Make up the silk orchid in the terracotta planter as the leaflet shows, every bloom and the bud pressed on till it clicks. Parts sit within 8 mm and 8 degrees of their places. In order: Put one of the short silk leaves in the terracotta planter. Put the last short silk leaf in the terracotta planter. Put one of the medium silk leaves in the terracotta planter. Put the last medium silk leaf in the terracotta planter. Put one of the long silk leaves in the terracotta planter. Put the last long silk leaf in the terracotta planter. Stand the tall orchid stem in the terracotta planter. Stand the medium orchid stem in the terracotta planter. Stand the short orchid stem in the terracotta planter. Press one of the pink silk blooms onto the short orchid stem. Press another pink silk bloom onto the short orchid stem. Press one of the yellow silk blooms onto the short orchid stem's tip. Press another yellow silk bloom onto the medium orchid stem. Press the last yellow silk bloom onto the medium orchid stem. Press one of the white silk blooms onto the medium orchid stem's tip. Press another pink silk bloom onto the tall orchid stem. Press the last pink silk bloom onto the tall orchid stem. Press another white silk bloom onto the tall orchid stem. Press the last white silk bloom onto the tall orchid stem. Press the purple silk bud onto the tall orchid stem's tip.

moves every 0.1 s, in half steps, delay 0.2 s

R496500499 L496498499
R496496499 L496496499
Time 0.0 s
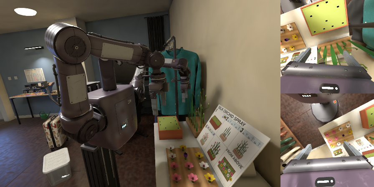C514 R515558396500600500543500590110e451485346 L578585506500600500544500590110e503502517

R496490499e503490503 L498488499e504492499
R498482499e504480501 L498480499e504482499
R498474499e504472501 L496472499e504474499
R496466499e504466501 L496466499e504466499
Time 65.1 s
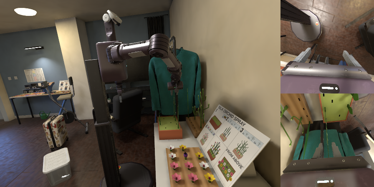C514 R561576523505579561400500508030e522486423 L434604611500600500486500599110e407468639

R497464474
R502448462
R509440456
R526446468e487474489
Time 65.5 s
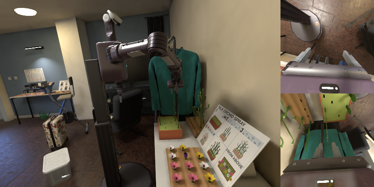C514 R561569518505579561400500508030e518483418 L434604611500600500486500599110e407468639

R548460487500498500500e510478514
R569476510e532488539
R585494530e546494562
R586510547
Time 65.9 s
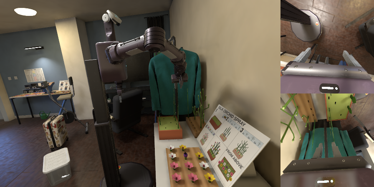C514 R572560515505579561400500507030e519479420 L434604611500600500486500599110e407468640

R578520557
R565534563
R554542566
R538544562
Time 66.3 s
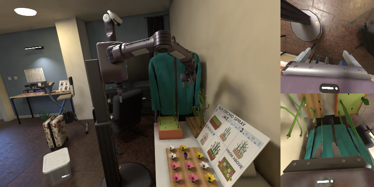C514 R591566529504579561400499507030e530482438 L434604611500600500486500599110e407468639

R525542551
R512534534
R503524518
R499510504
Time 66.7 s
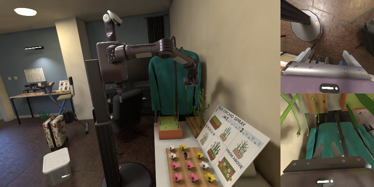C514 R596574539504579561400499507030e535490453 L434604612500600500486500599110e407468639

hold
R497498497
hold
hold
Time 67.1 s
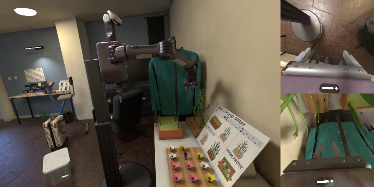C514 R597575540504579561400500507030e535491455 L434604611500600500486500599110e407468639

R498510507
R499520513
R499524517
R499524517
R497518513
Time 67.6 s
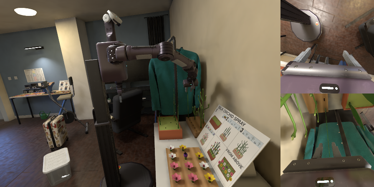C514 R597579543504579561400500507030e535493458 L434604611500600500486500599110e407468639

R498512507
R499506502
hold
R497498497
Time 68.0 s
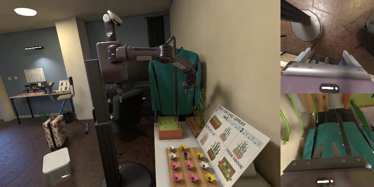C514 R597583546504579561400500507030e535496461 L434604611500600500486500599110e407468639

R497498497500502500470
hold
hold
hold
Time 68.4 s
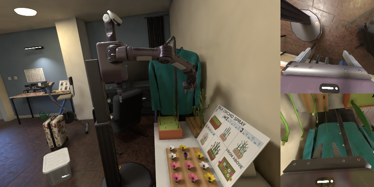C514 R597583546505579561400500508030e535496461 L434604611500600500486500599110e407468639

hold
hold
hold
hold
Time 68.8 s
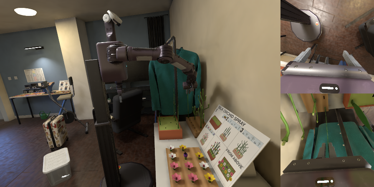C514 R597583546505579561400500508002e535496461 L434604611500600500486500599110e407468639

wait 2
R498478499
R498458499e501472496
R497444497e502460491
R495436495e500464485
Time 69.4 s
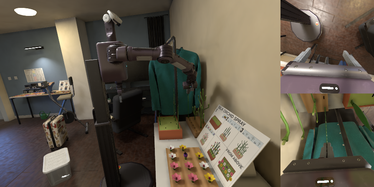C514 R597580546505579561400500508001e535493460 L434604611500600500486500599110e407468639

R483432484e499464465
R471434469e491460446
R456440452e483460432
R444444439e474466416
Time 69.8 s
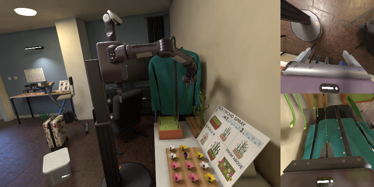C514 R594564542505579561400500509001e534484451 L434604612500600500486500599110e407468639

R438448432e466466416
R435458429
R433464430
R431474430
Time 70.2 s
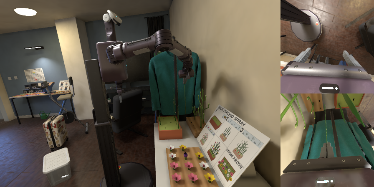C514 R583554530506579561400500509001e526476432 L434604611500600500486500599110e407468639

R429492431
R429512432
R441528446
R456538462500498500500e471510471
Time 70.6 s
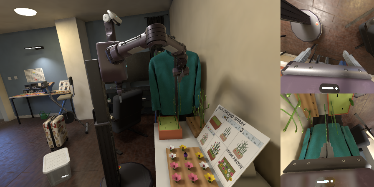C514 R568550515506579561400500509001e514477414 L434604611500600500486500599110e407468639

R476538480
R492528494
hold
R498502501
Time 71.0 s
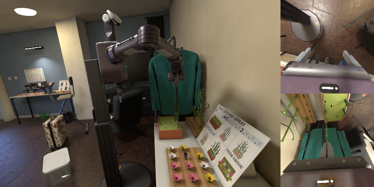C514 R560558508505579561400500508001e510479410 L434604611500600500486500599110e407468639

hold
hold
hold
hold
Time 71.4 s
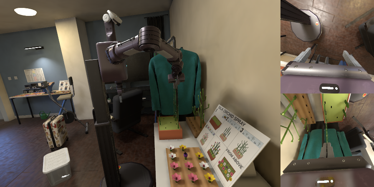C514 R560559508505579561400500508001e510479410 L434604611500600500486500599110e407468639

hold
R496512499
R494526500
R496528499
